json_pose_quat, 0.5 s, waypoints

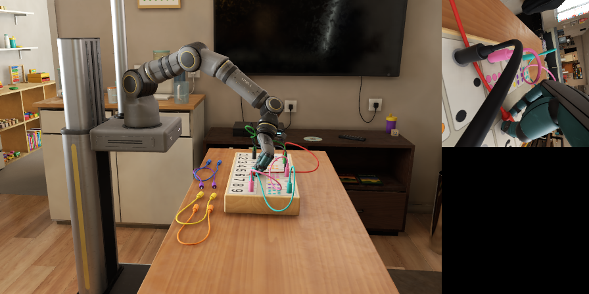R 497 -302 67, -45 -14 -88, 29 -96 0, 2, tips 13 28 104, 13 49 105, 6 37 60. Base. Camera 507 -1483 465, -10 96 -26, 100 10 0
{"arm": {"position": [0.497, -0.302, 0.067], "rotation": [0.038, 0.960, 0.144, -0.239], "gripper": 0.002, "thumb": [0.013, 0.028, 0.104], "index": [0.013, 0.049, 0.105], "middle": [0.006, 0.037, 0.060]}, "base": [0.000, 0.000, 0.000]}

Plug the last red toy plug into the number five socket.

{"arm": {"rotation": [0.038, 0.959, 0.149, -0.236], "gripper": 0.000, "thumb": [0.014, 0.034, 0.102], "index": [0.014, 0.042, 0.103], "middle": [0.006, 0.037, 0.054]}}
